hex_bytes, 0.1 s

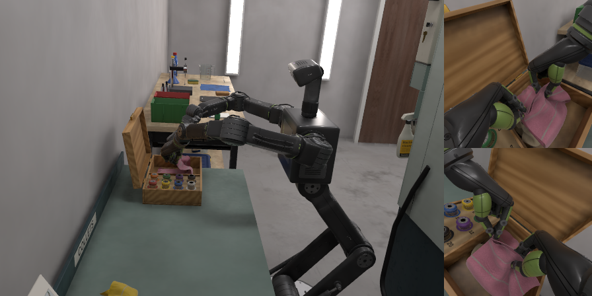R -160 695 1716, 15 97 -21, -94 7 -34, 0, tips 15 38 125, 24 50 125, 6 51 127, -11 43 56, -22 42 51. L -162 682 1632, 18 92 34, 93 -5 -36, 0, tips 15 -42 124, 24 -49 125, 5 -43 123, -10 -42 56, -22 -42 51. Base. Camera 792, 2 35 94, 100 -7 0

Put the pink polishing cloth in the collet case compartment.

7E284283082480A7EFFFF8008008008008008008008008008008008008008008007CD7B68337E17CA80CFFF800800800800800800800800800800800800800800800800800800
